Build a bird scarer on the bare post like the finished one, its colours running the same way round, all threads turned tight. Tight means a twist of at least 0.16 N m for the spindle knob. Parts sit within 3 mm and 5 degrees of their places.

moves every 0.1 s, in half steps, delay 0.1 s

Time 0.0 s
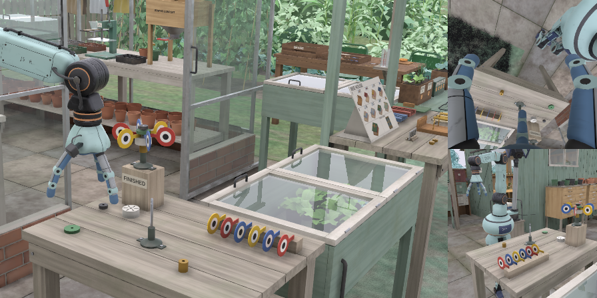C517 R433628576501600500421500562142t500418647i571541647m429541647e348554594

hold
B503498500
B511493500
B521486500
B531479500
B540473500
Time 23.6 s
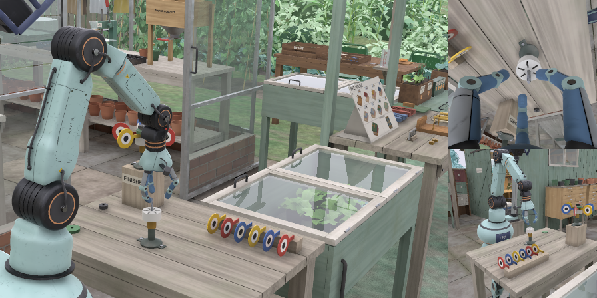C517 R459671689502599512401501512048t500469647i528516647m472516646e417558625

R574484508494606502500t500502500i496498500m504497500
R572494508496606502500t500507497i490494496m509494496
R570498508498606502500t500503500i496498500m504498500
R568502508498606504500t500507498i491495496m508496497
R566506508498608504500t500514494i483490490m517491491
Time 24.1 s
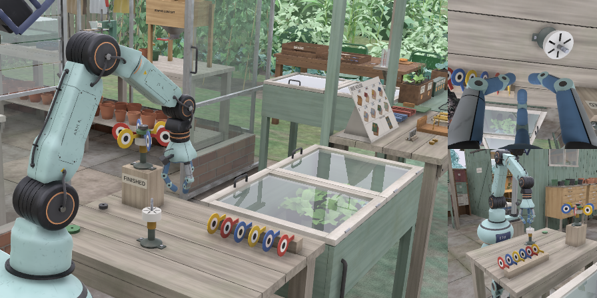C517 R478667691506600503454500589024t500479646i517510646m482510645e424561631

R564508506498608504500t500501500i498499500m501499500
R566510506500608504500t500505499i494496498m506496498
R566512506502608504500t500492504i511506506m491505506
R564514506504608504500
R562516506504606502500
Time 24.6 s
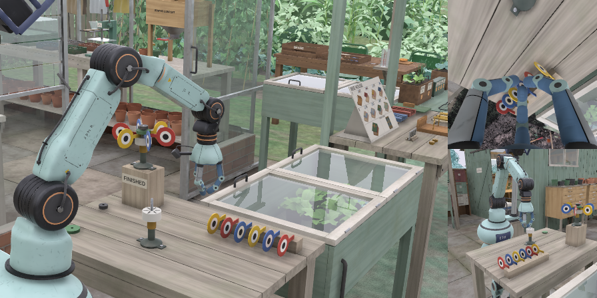C517 R495670693501600499551500586013t500483645i512507644m488507644e437569639

R562520504504604502500t500498501
R564524506504606502500
R566528506506608500500
R566532504506606498500
R562542504506606498500
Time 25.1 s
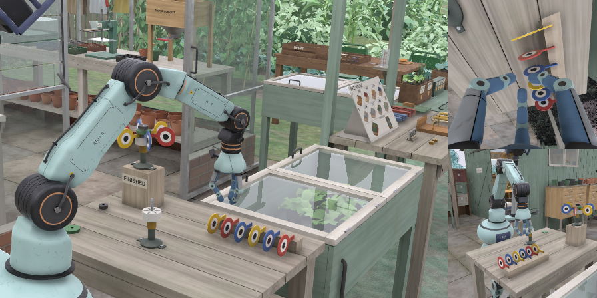C517 R511675695499600503599500515024t500480646i518510646m483510646e449578643

R556552505504598498500
R534554505502566498500
R516548502502534498500
R504528500
R500510500
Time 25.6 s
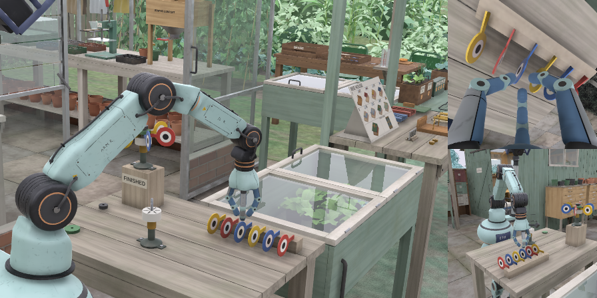C517 R523688696503600505585500447024t500480646i518510646m483510646e458588647

hold
R500500500
R500500500
R500512502
R498526504500500502500
R498532504
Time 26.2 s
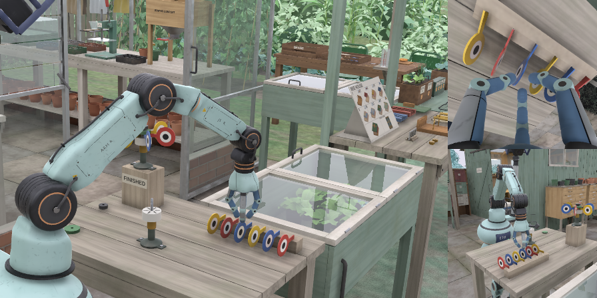C517 R523690696503600506584500446024t500480646i518510646m483510646e458589647

R500532500
R500528500
R500520500t500505500i496498500m504498500
R500514500
R500508500t500505500m504498500
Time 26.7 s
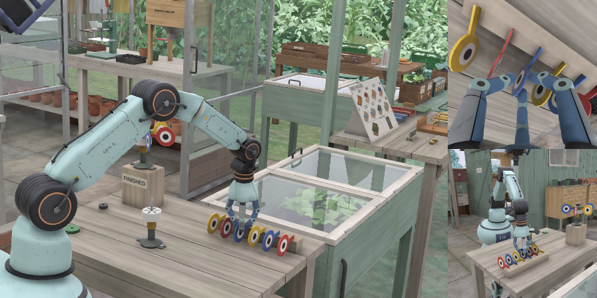C517 R523698696502600505584501446023t500481647i517510646m483509647e461592649

Rt500505500i496498500m504498500
Rt500505500i496498500m504498500
Rt500505500i496498500m504497500
Rt500505500i496498500m504497500
Rt500501500i496497500m505497500
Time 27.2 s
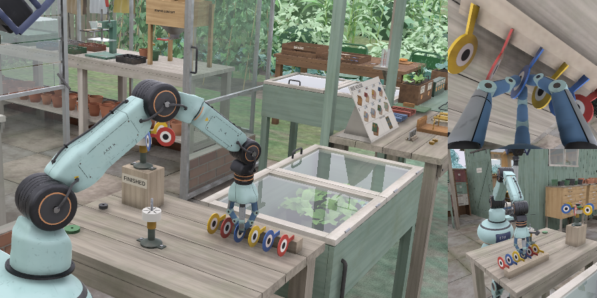C517 R523699696502600505584501446008t500489647i511507646m489506647e461593649

Rt500499500i496497500m500500499
R500494500i495497500
R500486500i495496499
R500476500t500508496i493495495m508495496
R500470500t500518490i483489486m520488487
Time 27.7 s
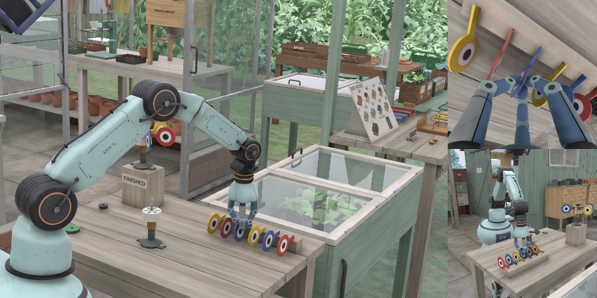C517 R523697696502600506584501446005t500488648i507505648m490506646e460592649

R500472500t500526484i474484476m529483477
R500478500t500526483i472483474m529483475
hold
hold
R500500500
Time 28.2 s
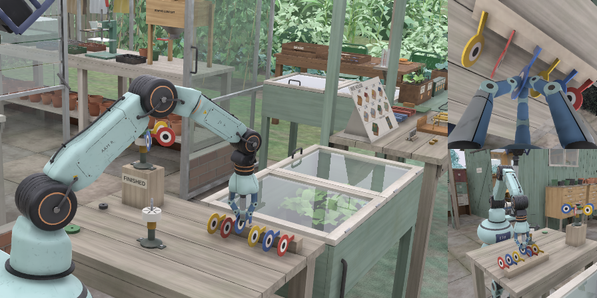C517 R523691696502600506584501446000t500491646i505504646m495504644e459589648

hold
R498496498
R490476496
R476452491500498500500
R446434483498496500500
R419430474498494502500
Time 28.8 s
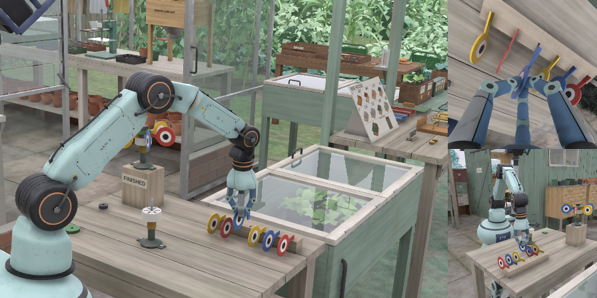C517 R520686695502600506585501447000t500491646i505504646m495504644e456585646

R403434468498494502500
R395442467498494504500
R391450465498492504500
R389456463498492504500
R385462463498492504500
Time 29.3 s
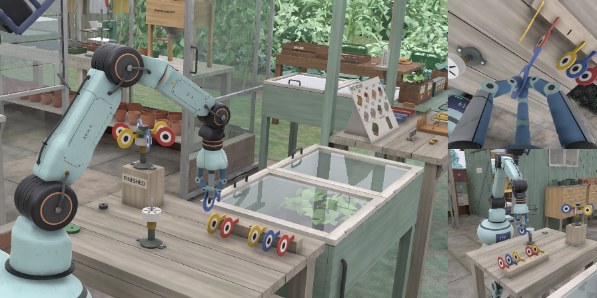C517 R495670687501600505588501452000t500491646i505504646m495504644e436567635

R385468463498494504500
R383474463496494504500
R383482461496492504500
R385500463
R393518467498494504500
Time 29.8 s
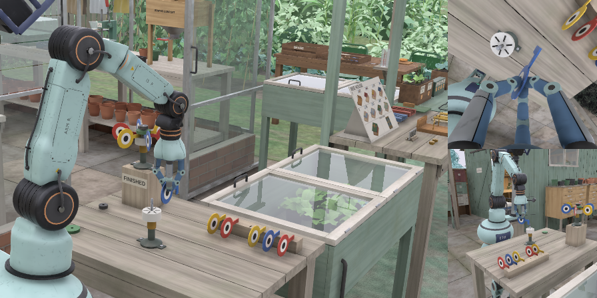C517 R464662677499600503591502458000t500491646i505504646m495504644e415556619

R429534478
R468542489
R490532496
hold
hold
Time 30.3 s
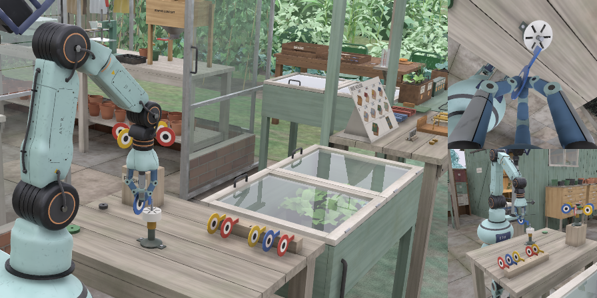C517 R449670672498600502592503460000t500491646i505504646m495504644e410555614

hold
R498514502502500500500
R498526504
R498530502
R498526500
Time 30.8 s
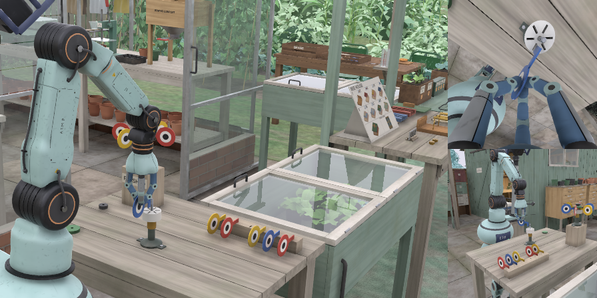C517 R448673672498600503592503460000t500491646i505504646m495504644e411555615

R500520500
R500514500
R500508500
hold
hold
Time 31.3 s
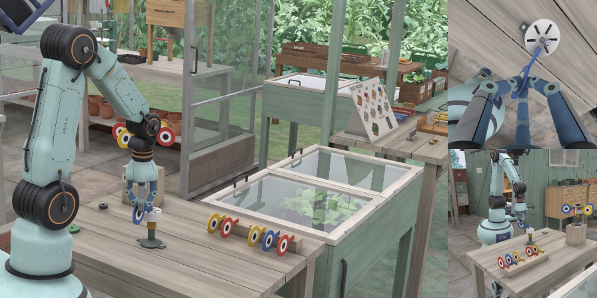C517 R448677672498600503592503460000t500491646i505504646m495504644e413556618

hold
R500508500
R500516500
R500516500
R500512500t500519488i478487482m522486483
R500506500t500507497i492495495m508495495
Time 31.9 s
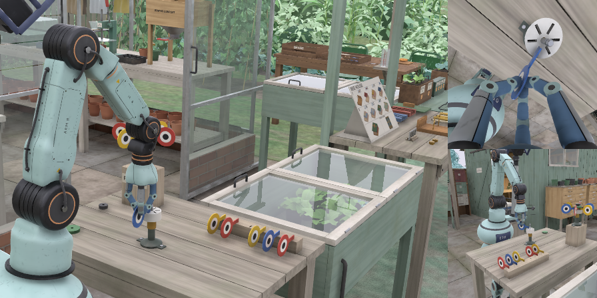C517 R448680672498600503592503460000t500491646i505504646m495504644e414556620

Rt500499500i501500500m499500500
Rt500497500i503501500m498501500
Rt500496499i504502499m496502499
Rt500494499i506503500m494503500
Ri506503501m494502502
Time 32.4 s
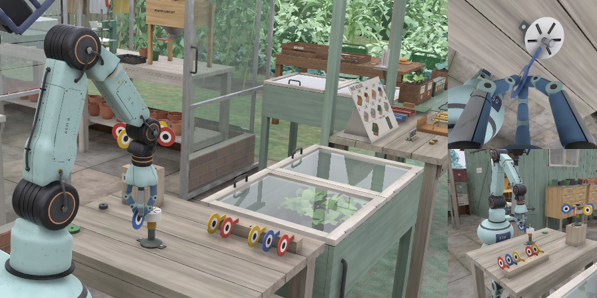C517 R448681672498600503592503460005t500487646i508505646m493506645e414556620

Rt500497501m495502502
hold
hold
R500470500t500497500i504502500m496502500
R508442500
